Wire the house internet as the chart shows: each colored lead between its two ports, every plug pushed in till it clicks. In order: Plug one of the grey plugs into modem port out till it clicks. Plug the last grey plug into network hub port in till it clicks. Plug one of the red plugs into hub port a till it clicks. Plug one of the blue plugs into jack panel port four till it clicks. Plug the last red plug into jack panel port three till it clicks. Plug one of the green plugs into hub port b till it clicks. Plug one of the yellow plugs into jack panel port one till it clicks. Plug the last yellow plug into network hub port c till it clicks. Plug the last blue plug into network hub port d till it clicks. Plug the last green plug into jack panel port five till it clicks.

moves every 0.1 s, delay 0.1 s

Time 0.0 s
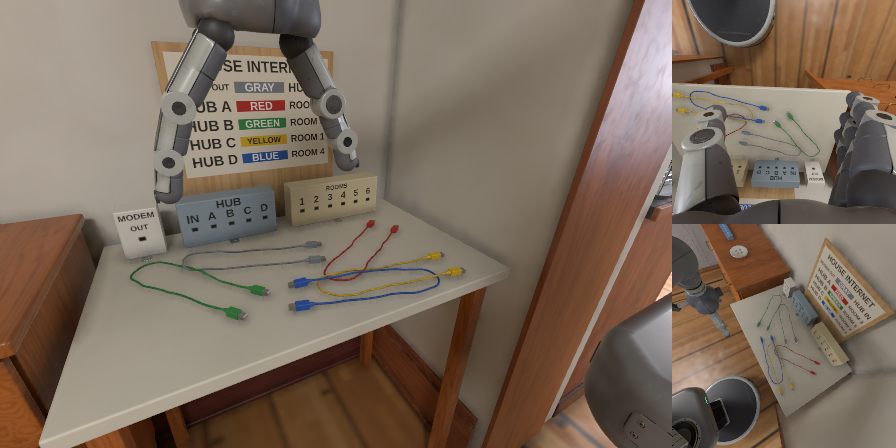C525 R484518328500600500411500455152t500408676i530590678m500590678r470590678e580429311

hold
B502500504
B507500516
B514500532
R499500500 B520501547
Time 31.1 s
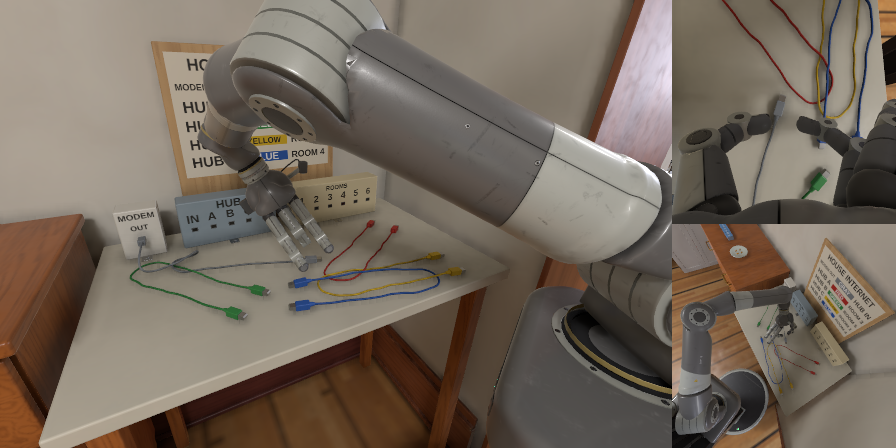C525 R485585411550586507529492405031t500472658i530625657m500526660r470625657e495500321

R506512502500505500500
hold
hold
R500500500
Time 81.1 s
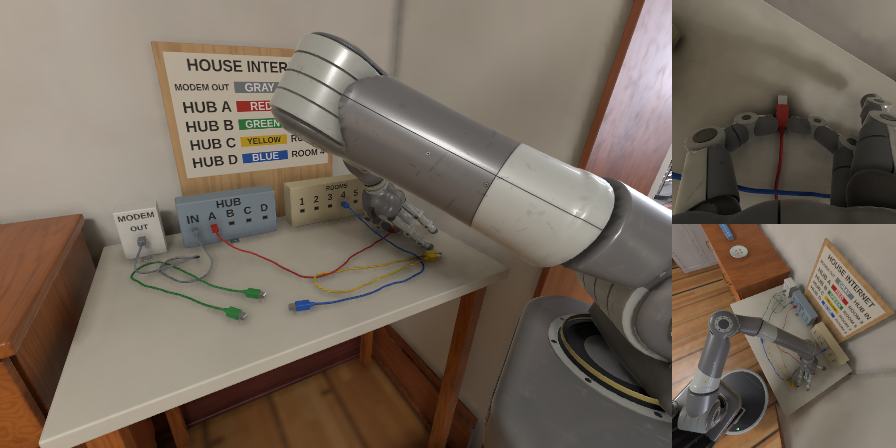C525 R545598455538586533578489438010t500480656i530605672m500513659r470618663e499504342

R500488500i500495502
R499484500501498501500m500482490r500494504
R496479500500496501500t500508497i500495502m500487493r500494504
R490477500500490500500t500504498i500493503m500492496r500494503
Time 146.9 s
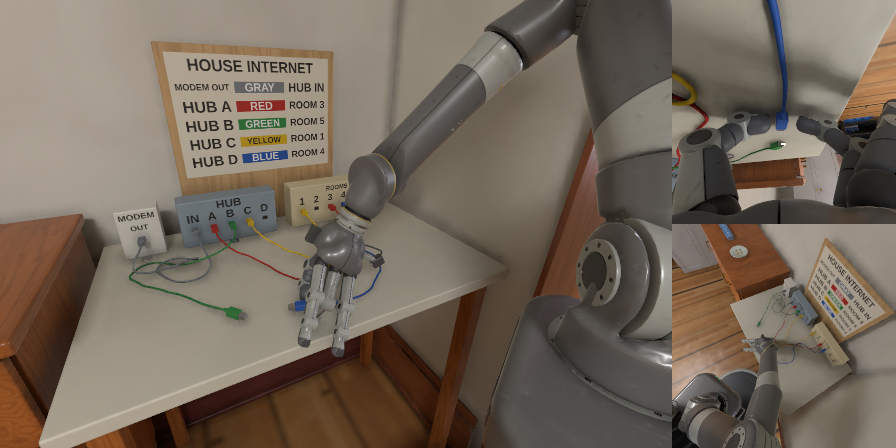C525 R488598370453586480526492404030t500472657i530625657m500526660r470624657e589469376

R501504500
hold
hold
Rt500506501m500492500
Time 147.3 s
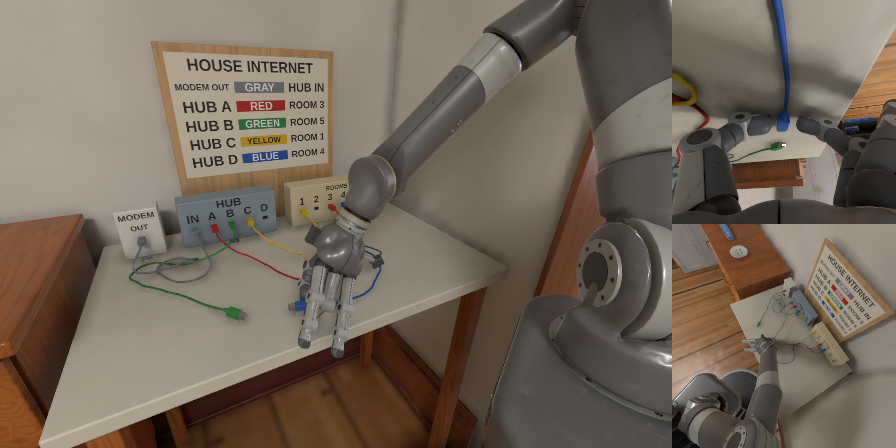C525 R487598370453586481526493404030t500473656i530625657m500526660r470624657e589469376

Rt500510501m500488500
Rt500510501m500489500
R501503498t500507501m500495500
Rt500498500i500499501m500495497r500499501
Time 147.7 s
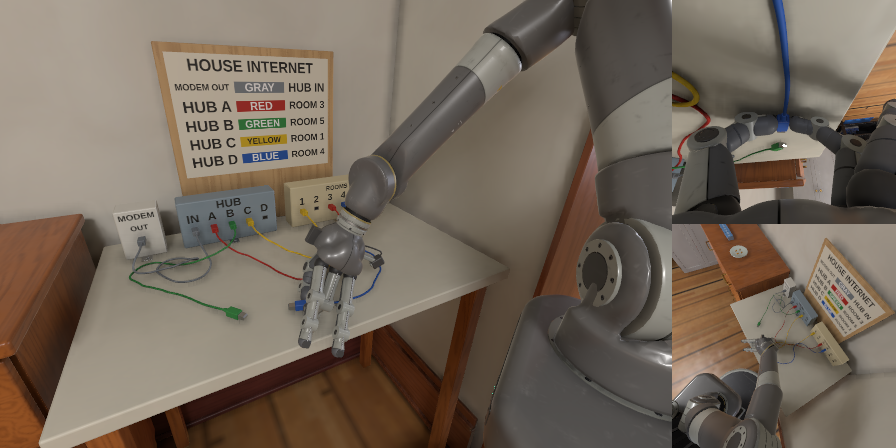C525 R488599371453586481526493404012t500481657i530625657m500516661r470624657e589469376

Rt500504497i500495504m500484490r500496504
Rt500510493i500493506m500475483r500493506
Rt500513493i500493506m500475483r500492506
Rt500516492i500492506m500474484r500492506
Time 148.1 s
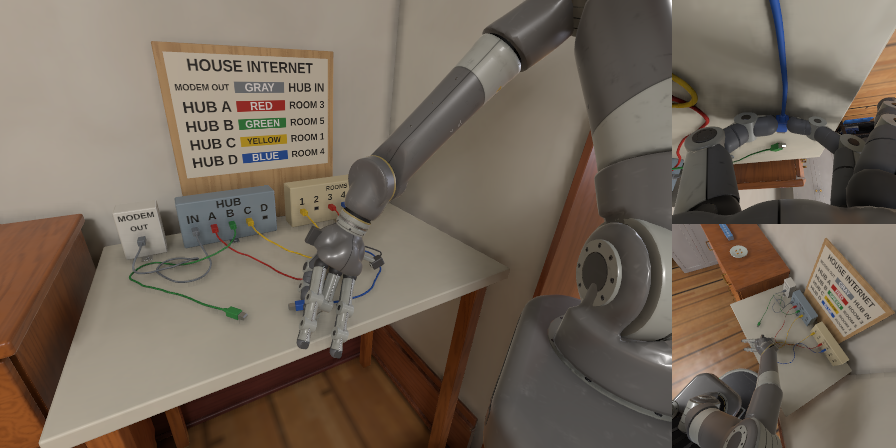C525 R488599370453586480526492404010t500480655i530619661m500513658r470620661e589469376

Ri500492506r500492506
Ri500492506r500492505
Rt500515493i500492505m500475484r500492505
Rt500514493m500476485r500492505
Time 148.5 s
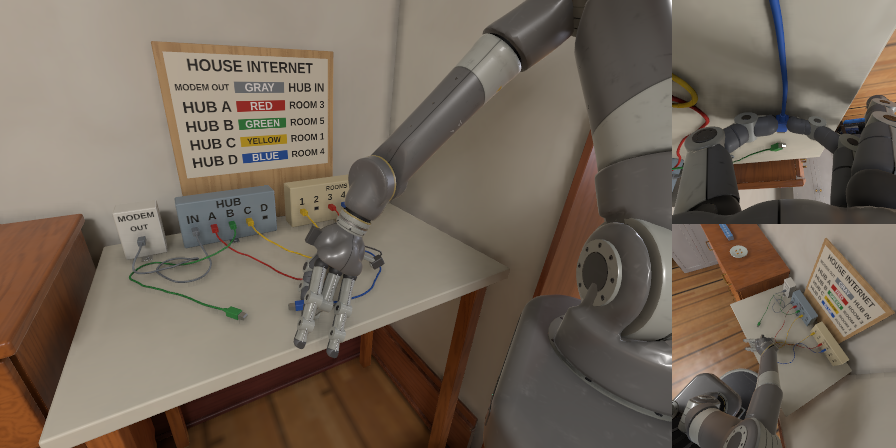C525 R488599370453586480526492404010t500480656i530610669m500513659r470609668e589469376

R501500499t500513494i500496502m500478487r500492505
R501497499i500494503r500492505e500497496
R500492499t500512494i500494503m500479487r500492504
R500487500t500509496i500493504m500483491r500494503
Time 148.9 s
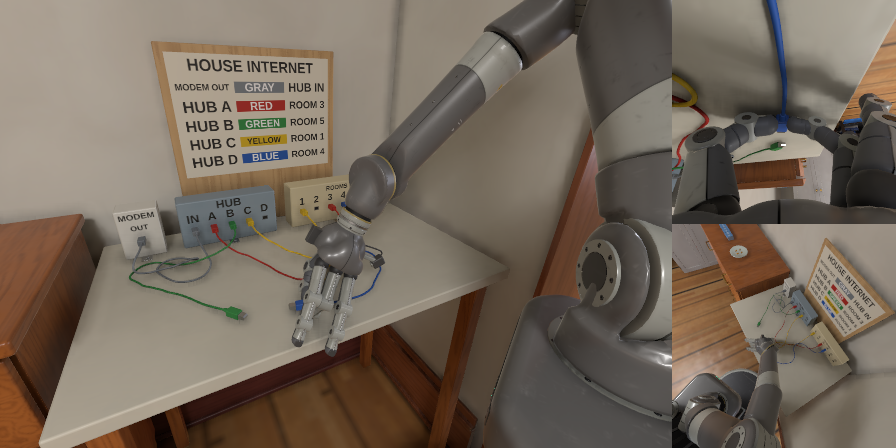C525 R488597370453586480526491404010t500480656i530601673m500513659r470599675e589468375

R499483502500501500500t500506498i500492504m500489495r500494503
R498480504500504500500t500504499m500492497r500495502
R495477511500509500500i500498501m500492496r500498501
R491474522499514500500i500499500
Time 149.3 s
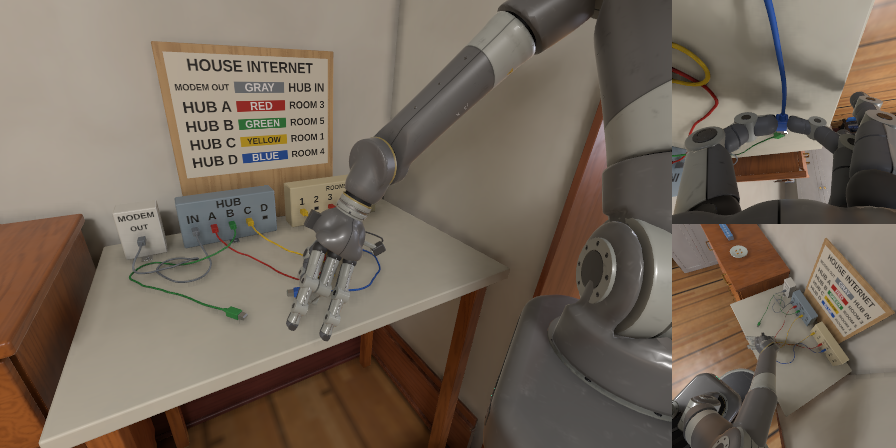C525 R487590371453586482521492403011t500480657i530594677m500514660r470593677e592465370

R486474532499519500500r500501499
R483478539499522500500t500506497m500490494r500501499
R481482542499523501500t500507496m500488493
R481487544499524501500t500508496m500487492
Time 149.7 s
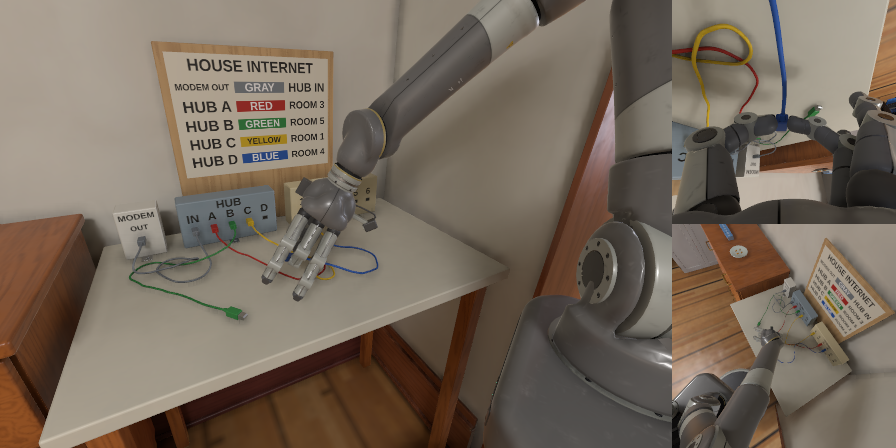C525 R479578389449586498487489401011t500480657i530594677m500514660r470594677e586458360

R481491544499525500500t500509495i500501499m500485491
R480494544500525500500t500510495m500483490e471500497
R480499545500525501500m500482490e472504504
R481504546500525501500t500512495m500481490e468507506
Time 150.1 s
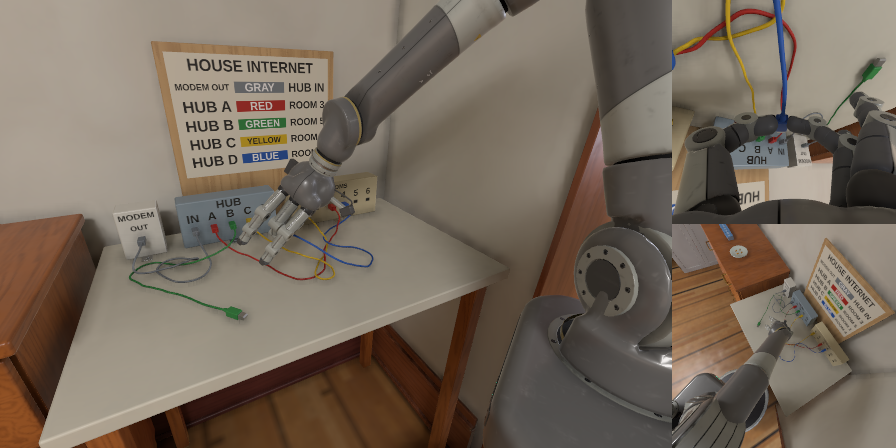C525 R471576409451586515451487414010t500480656i530594676m500513660r470594676e574458360

R480508544500524500500e464510507
R480513543500524500500e462513509
R483517540501522501500t500510495m500483490e462515509
R485519534501517501500t500509496m500484491e464515506
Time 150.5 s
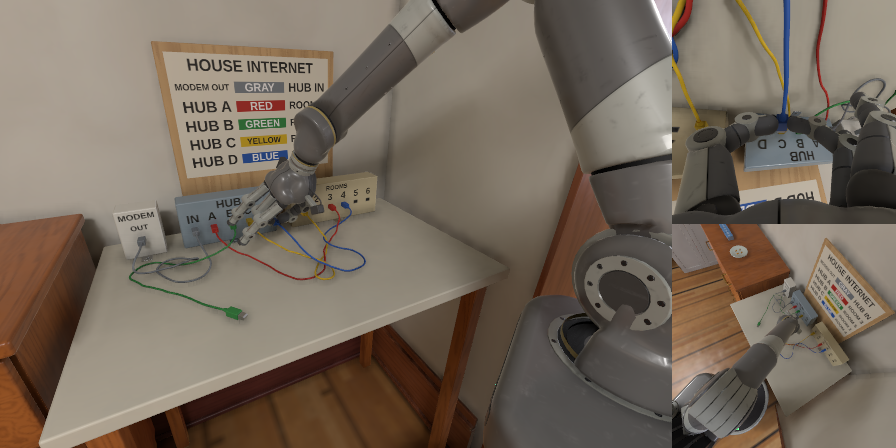C525 R462581429458586530424486437010t500481657i530595676m500514660r470594676e559464364

R489518525501512500500t500508496m500485492e469514504
R492516517501508500500m500486492e477512503
R496511510501504500500t500507496e486508502
R499505504m500487493e493503500
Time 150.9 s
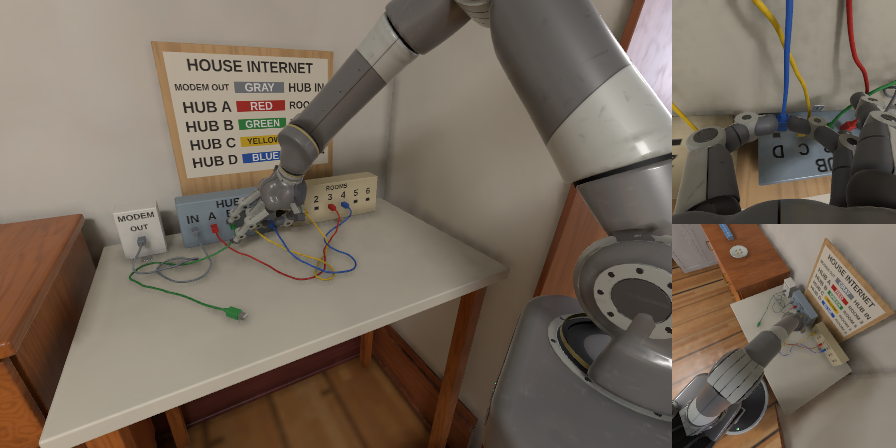C525 R458587437462586536416485447010t500481657i530595676m500514661r470594676e549469367

R500501501t500507497
Rt500504499i500499501m500491496
Rm500492496
hold
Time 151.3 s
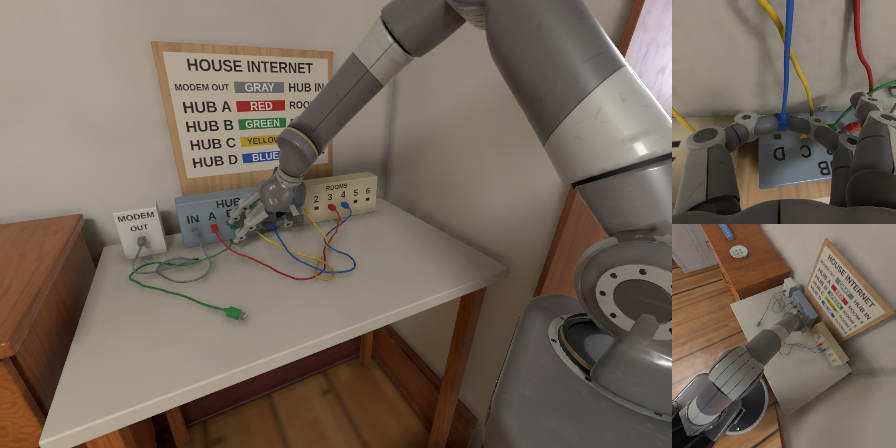C525 R458588437462585536416486447011t500480657i530595676m500514661r470594676e548469366

Ri500509496r500508496
Ri500517490r500517490
Ri500517490r500517490
Ri500516489r500517489
